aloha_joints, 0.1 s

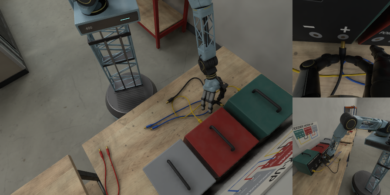R joints -65 75 -15 88 53 -14 77, 620 589 925, 57 17 -81, 37 -93 7, 13, tips 0 -16 158, 30 94 177, 0 21 160, -30 95 176. Torso joints 836. Base. Camera 1019 142 1952, -47 1 -88, 22 97 -11
[-1.131, 1.314, -0.269, 1.538, 0.920, -0.245, 1.338, 0.09, 0.000, -0.016, 0.158, 0.030, 0.094, 0.177, 0.000, 0.021, 0.160, -0.030, 0.095, 0.176, 0.836, 0.000, 0.000, 0.000]

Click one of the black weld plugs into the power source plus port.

[-1.128, 1.319, -0.272, 1.530, 0.922, -0.240, 1.336, 0.00, 0.000, -0.002, 0.149, 0.030, 0.094, 0.177, 0.000, -0.002, 0.146, -0.030, 0.094, 0.176, 0.836, 0.000, 0.000, 0.000]
